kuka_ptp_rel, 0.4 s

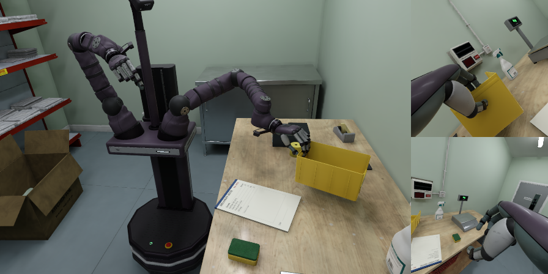R joints 1 1 56 116 -48 15 63, 434 178 497, 16 57 -81, 79 42 45, 26, tips 15 9 140, 16 65 139, 6 35 79, -9 33 69, -22 32 62. L joints -45 -59 -77 112 24 -34 -94, 343 788 167, 41 52 -75, -45 -60 -66, 2, tips 16 -32 139, 21 -52 140, 4 -46 141, -13 -46 136, -28 -56 120. Torso joints 574. Camera 1359 629 774, -86 -20 -46, -19 98 -7

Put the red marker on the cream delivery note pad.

R: PTP_REL {A1 -8.07, A2 6.82, A3 -3.16, A4 4.57, A5 -25.02, A6 -3.42, A7 12.77}
R: GRIP(28.9)
R: SET_thumb({thumb_x 0.3, thumb_y -1.2, thumb_z -0.4})
R: SET_index({index_x -0.4, index_y 7.5, index_z 1.8})
R: SET_middle({middle_x 0.5, middle_y 0.0, middle_z 1.3})
R: SET_ring({ring_x -0.5, ring_y -0.4, ring_z 1.3})
R: SET_little({little_x -0.5, little_y -0.4, little_z 1.3})
L: PTP_REL {A1 16.49, A2 0.00, A3 5.04, A4 7.69, A5 -0.48, A6 18.21, A7 1.10}
L: GRIP(0.0)
